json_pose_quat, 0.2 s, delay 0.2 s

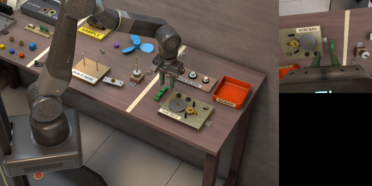R 535 46 82, 0 0 -100, -76 65 0, 32. Base. Camera 251 -1252 1341, 9 71 -70, 99 -15 -2
{"arm": {"position": [0.535, 0.046, 0.082], "rotation": [0.000, -0.417, 0.909, 0.000], "gripper": 0.032}, "base": [0.000, 0.000, 0.000]}

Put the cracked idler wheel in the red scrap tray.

{"arm": {"position": [0.585, -0.033, 0.088], "rotation": [-0.001, -0.417, 0.909, 0.000]}}
